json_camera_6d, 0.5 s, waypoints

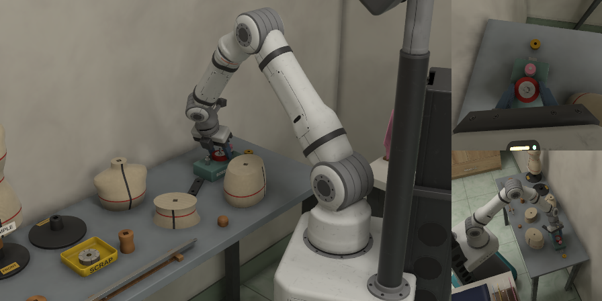R -17 7 2034, 26 59 77, 87 20 -45, 49. Base. Camera 984, -2 -89 -45
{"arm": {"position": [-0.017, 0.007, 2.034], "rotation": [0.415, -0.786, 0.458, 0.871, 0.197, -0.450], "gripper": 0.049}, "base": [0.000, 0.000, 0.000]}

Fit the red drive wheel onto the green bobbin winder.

{"arm": {"position": [-0.017, 0.008, 2.035], "rotation": [0.427, -0.783, 0.452, 0.863, 0.204, -0.462], "gripper": 0.061}, "base": [0.000, 0.000, -0.001]}
